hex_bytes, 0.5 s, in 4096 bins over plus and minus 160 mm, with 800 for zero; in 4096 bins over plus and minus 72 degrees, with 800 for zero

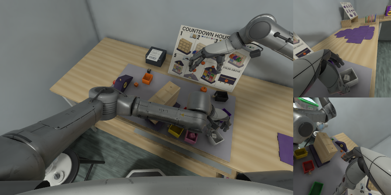R 267 445 455, 0 100 0, -97 0 23, 104, tips 9 -10 133, 25 112 135, 6 113 135, -11 113 131. L 321 607 224, 14 94 -32, -92 0 -40, 65, tips 12 -10 134, 26 -92 136, 7 -92 135, -11 -44 71. Base. Head -2 55. Camera 686, 0 83 56, 100 0 0

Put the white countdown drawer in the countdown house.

8008008008008008000008008008008008008008008008008008008007337EC9D280D8067F67C280A7A8800800859800800859800800800800800800800800800
